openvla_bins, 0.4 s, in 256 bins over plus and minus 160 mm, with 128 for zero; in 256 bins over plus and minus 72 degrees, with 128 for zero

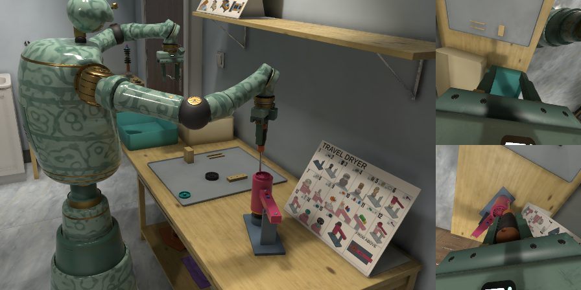R 146 -20 1339, -3 92 39, 44 -34 83, 32. L -212 -298 1778, -3 93 37, -89 14 -43, 50. Base. Camera 792, 3 -93 -38

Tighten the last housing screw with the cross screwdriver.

131 127 130 125 209 161 53 128 128 128 128 128 128 117 128 128 128
